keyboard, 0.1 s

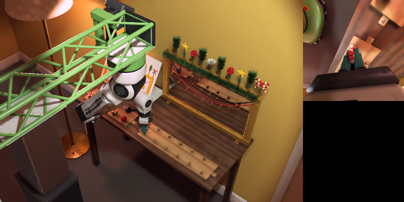R -42 1484 1344, 0 100 0, 4 0 100, 12. Base. Camera 1545, 0 69 73, 100 0 0

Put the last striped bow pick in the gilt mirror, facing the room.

> r2 x12
